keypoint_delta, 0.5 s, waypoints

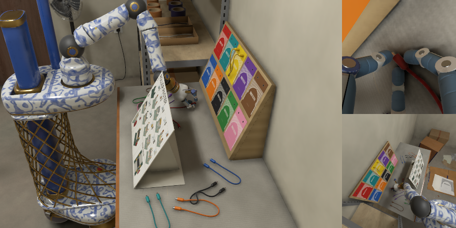R 104 946 1460, 61 73 31, -66 68 -33, 19, tips 0 -19 147, 15 7 146, -15 7 146. Base. Camera 963, 0 57 82, 100 1 0

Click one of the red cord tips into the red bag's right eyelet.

R501503501487513493511488505t500505500i489498499m511498498 B500501500
